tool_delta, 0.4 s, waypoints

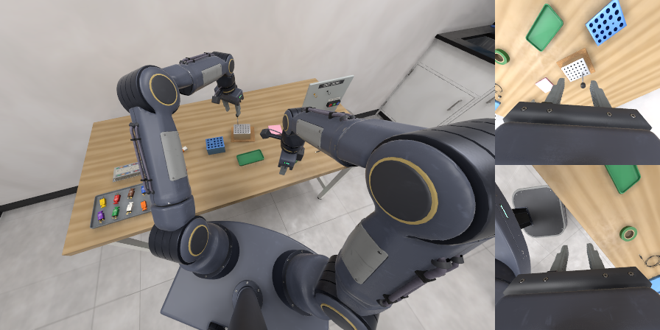R 135 525 324, 0 100 -1, 29 1 96, 36. L -67 511 624, 9 98 15, -87 1 50, 50. Camera 738, 0 84 54, 100 0 0

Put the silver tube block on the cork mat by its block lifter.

done
